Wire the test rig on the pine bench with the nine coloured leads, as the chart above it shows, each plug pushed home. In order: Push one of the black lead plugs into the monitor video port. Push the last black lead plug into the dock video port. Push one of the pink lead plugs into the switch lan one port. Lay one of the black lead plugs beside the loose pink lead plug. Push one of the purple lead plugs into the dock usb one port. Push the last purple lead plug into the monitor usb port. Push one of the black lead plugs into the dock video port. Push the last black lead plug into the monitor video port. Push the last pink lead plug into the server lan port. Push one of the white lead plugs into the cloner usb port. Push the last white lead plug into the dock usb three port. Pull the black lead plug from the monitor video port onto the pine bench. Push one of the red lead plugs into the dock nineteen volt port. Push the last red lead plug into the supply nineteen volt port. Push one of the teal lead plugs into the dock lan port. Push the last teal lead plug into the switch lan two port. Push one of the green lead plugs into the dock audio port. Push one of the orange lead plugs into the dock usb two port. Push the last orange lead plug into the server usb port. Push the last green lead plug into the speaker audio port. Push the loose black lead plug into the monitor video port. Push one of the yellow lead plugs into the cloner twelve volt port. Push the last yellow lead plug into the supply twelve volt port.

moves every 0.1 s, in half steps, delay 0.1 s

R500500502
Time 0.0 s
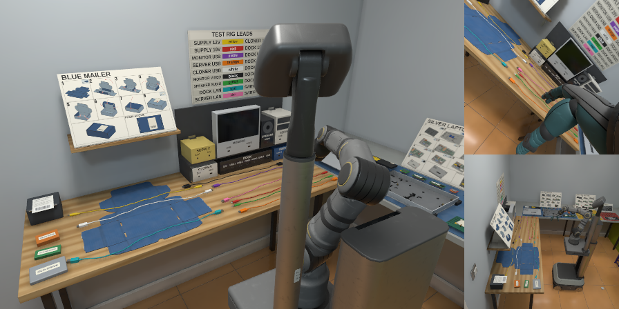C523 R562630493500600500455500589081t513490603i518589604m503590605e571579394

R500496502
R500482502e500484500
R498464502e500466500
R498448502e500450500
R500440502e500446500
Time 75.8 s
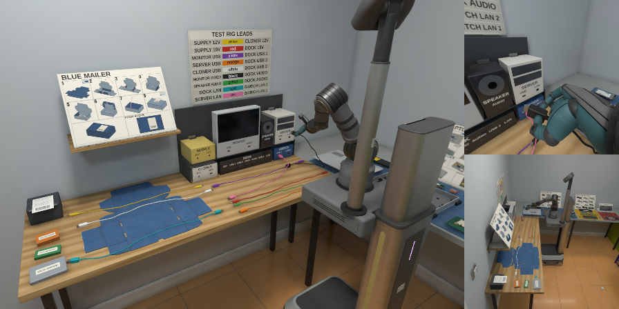C523 R585630620434567534545500589002t515527590i516547592m505538553e596559514

R573384487507486515500e521498468
R573382489505484515500e484512491
R572380491505482517500e463516519
R572380493505482517500e463510545
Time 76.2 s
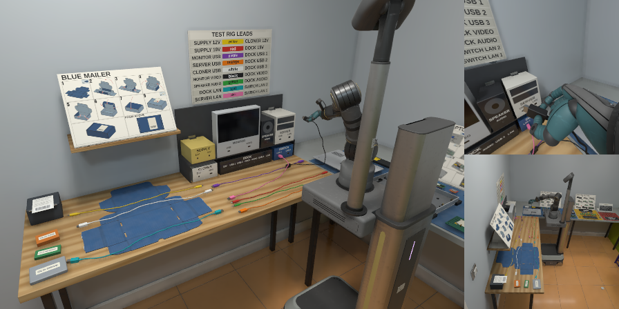C523 R598610617425559529537501593002t515527590i516547592m505538553e596560511

R572380495505480517500e479500563
R573380497505480515500e497490576
R573380497505480517500e514484581
R573382497505480517500e530480580
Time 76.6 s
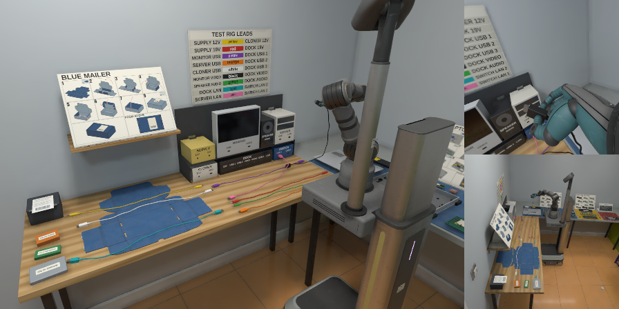C523 R610589616416550522526502597002t515527590i516547592m505538553e594559523

R572384495505480517500e552474566
R569388498505482515500e569470547
R564394497505484515500e575472535
R553414499504486513500e569478522
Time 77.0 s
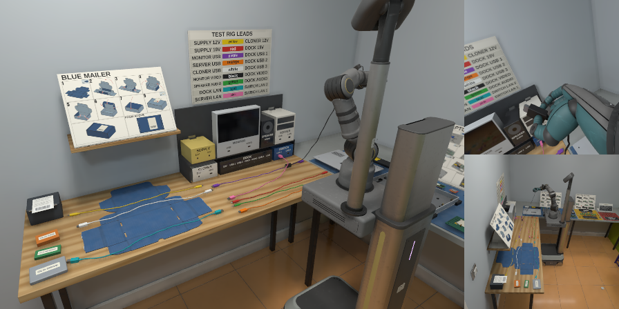C523 R622568615409540513515501599002t515527590i516547592m505538553e604554532

R536438500502488510500
R520462500501492508500
hold
R502494502t502513494i502488492
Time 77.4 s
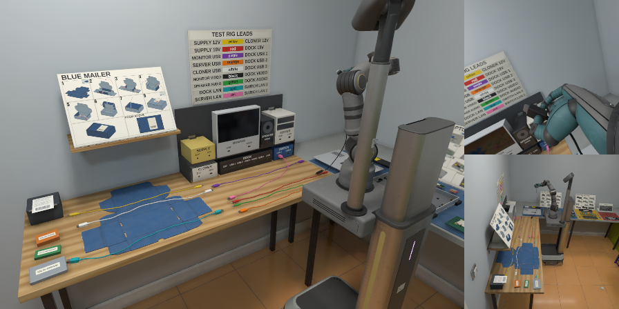C523 R629557614407535507508501600002t515527590i516547592m505538553e612552534

Rt502508496i501492495m500501499
hold
hold
hold
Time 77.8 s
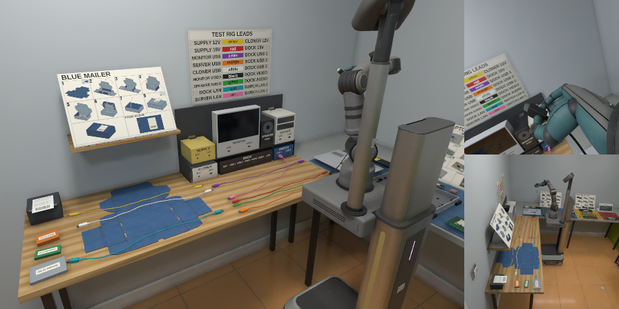C523 R629557614406534507508500600003t516527591i515547592m505538552e613552534

hold
R499500504
hold
hold
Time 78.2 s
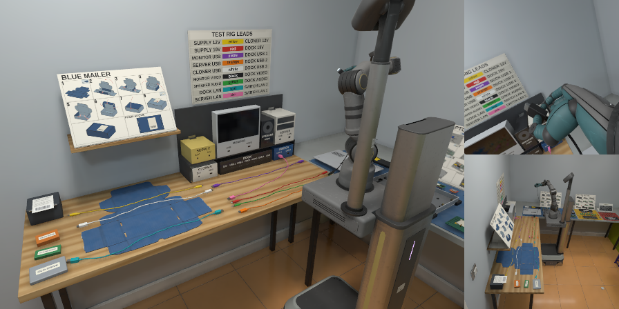C523 R629557614406534507508500600003t516527591i515547592m505539552e613552534

hold
hold
hold
hold
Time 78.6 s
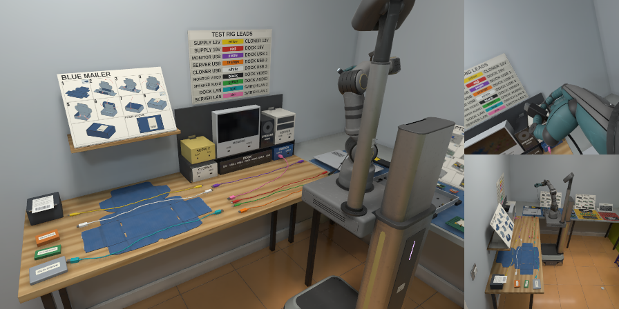C523 R629557614406534507508500600003t516527591i515547592m505539552e613552534

hold
hold
hold
R496490503506496499500
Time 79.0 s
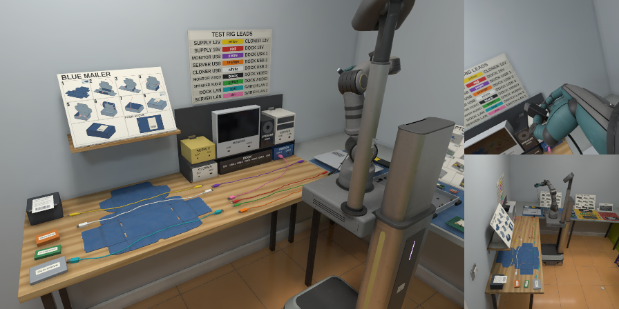C523 R629557614406534507508500600003t516527591i515547592m505539552e613552534

R492476503510490498500
R487456508516484497500
R482440511520482496500
R474436515522480496500
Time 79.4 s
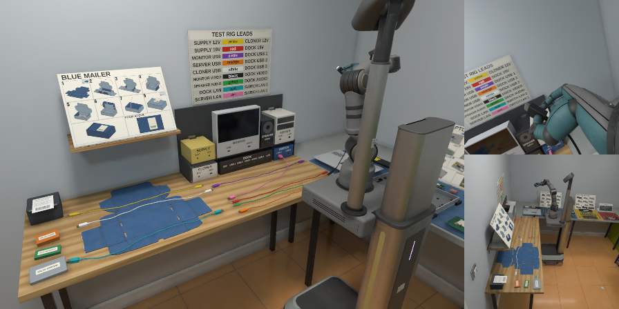C523 R627552615406535504502494600003t516527591i515547592m505539552e617551534

R464444517522480496500t500509495i502491494m500499501
R453460519518480499500t500511495i502489493
R443474522516482499500t501513494i503488492
R436486526512484500500t500509496i501492495
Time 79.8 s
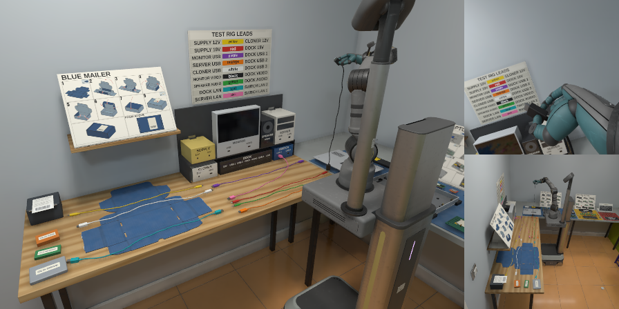C523 R621543617407537496489482598003t515527590i517547592m505538553e622551534

R432494526510484500500t501508497
R430498527508486501500
R430500527508486501500
R432500526508488501500
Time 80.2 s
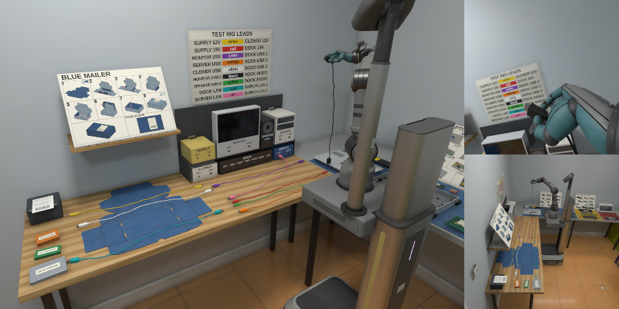C523 R609542621408538490479476595003t515527591i515547592m505538553e625551534

R434498526508488501500t501510495i502491494
R443498522508490501500t501511494i502490493e556502506
R456498518506490501500t501513493i503488492e551504511
R476500512t501514493i502487491e530504511
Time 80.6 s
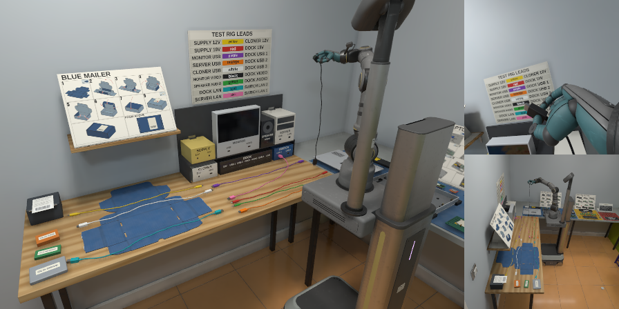C523 R597542625409538484472471592003t516527590i517547592m505538553e634551535

Ri501487492
Rt501509496i502491495m500501499
R498500502t500508497i501492496
R498500502
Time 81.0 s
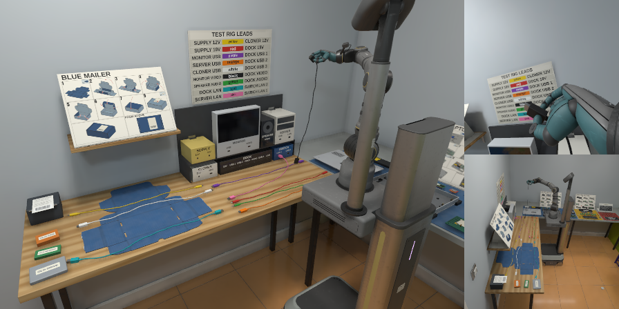C523 R595542626409538483471470591003t515527591i517547592m505538552e636551536

hold
hold
hold
hold
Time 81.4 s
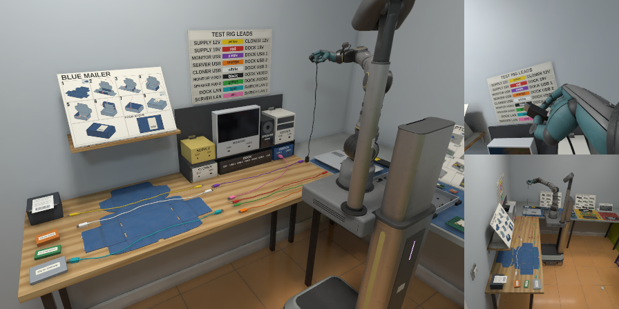C523 R595542626409538483471470591003t515527591i515547592m505538552e636551536

hold
hold
hold
hold
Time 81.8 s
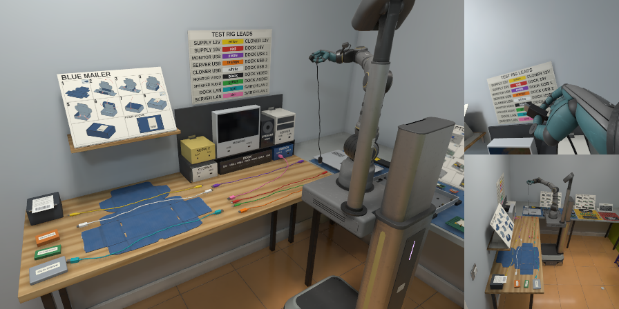C523 R595542626409538483471470591003t515527591i515547592m505538552e636551536

hold
hold
hold
hold
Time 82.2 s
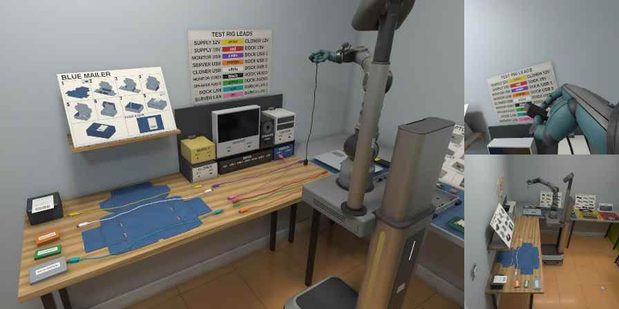C523 R595542626409538483471470591003t515527591i515547592m505538552e636551536

hold
hold
hold
hold
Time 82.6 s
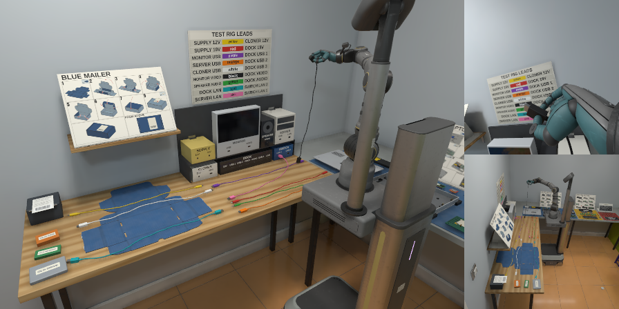C523 R595542626409538483471470591003t515527591i515547592m505538552e636551536

hold
hold
hold
hold
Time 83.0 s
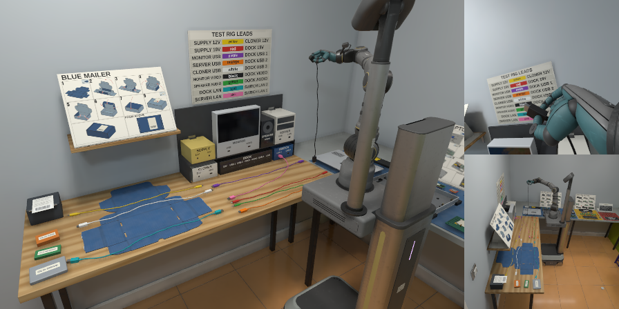C523 R595542626409538483471470591003t515527591i515547592m505538552e636551536

hold
hold
hold
hold
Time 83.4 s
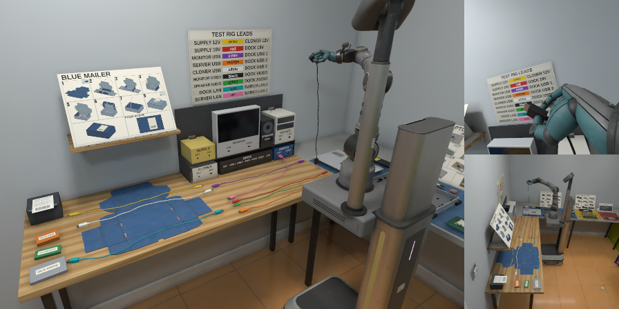C523 R595542626409538483471470591003t515527591i515547592m505538552e636551536

hold
hold
hold
hold
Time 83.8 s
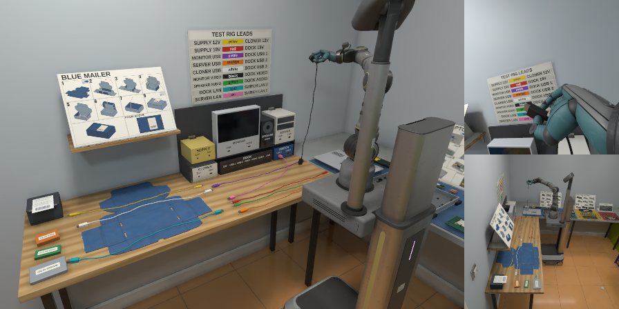C523 R595542626409538483471470591003t515527591i515547592m505538552e636551536

hold
hold
hold
hold
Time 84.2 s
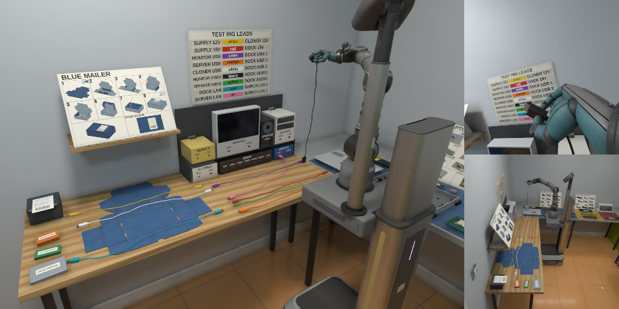C523 R595542626409538483471470591003t515527591i515547592m505538552e636551536

hold
hold
hold
hold
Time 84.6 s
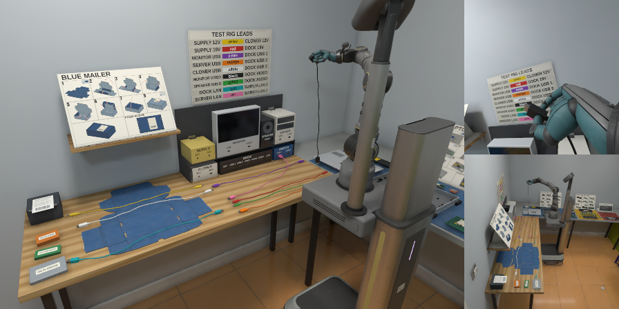C523 R595542626409538483471470591003t515527591i515547592m505538552e636551536

hold
hold
hold
hold
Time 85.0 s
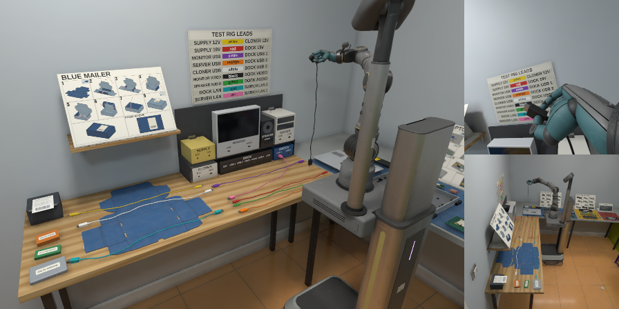C523 R595542626409538483471470591003t515527591i515547592m505538552e636551536

hold
hold
hold
hold
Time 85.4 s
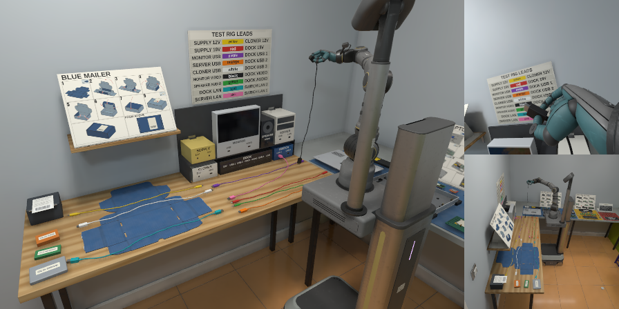C523 R595542626409538483471470591003t515527591i515547592m505538552e636551536

hold
hold
hold
hold
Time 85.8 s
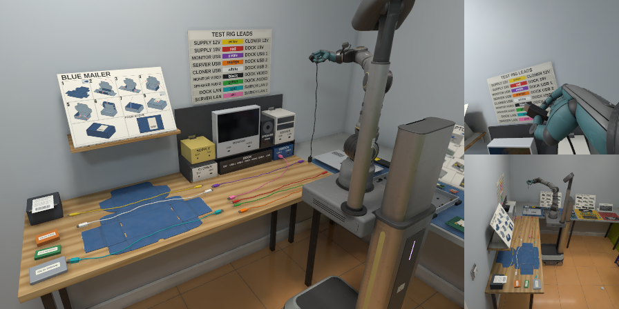C523 R595542626409538483471470591003t515527591i515547592m505538552e636551536

hold
hold
hold
hold
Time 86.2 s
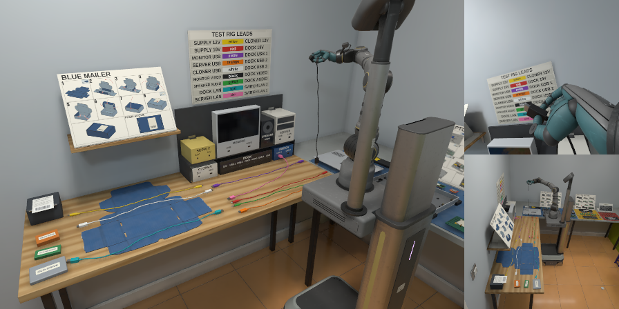C523 R595542626409538483471470591003t515527591i515547592m505538552e636551536

hold
hold
hold
hold
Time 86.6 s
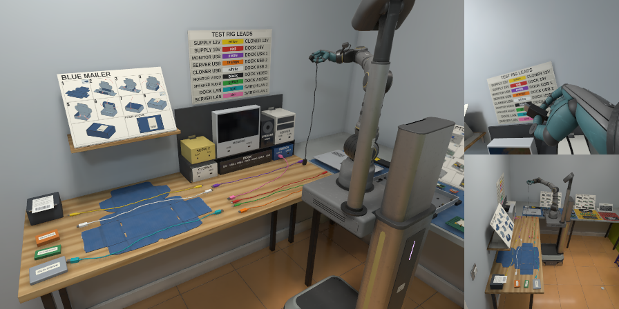C523 R595542626409538483471470591003t515527591i515547592m505538552e636551536

hold
hold
hold
hold
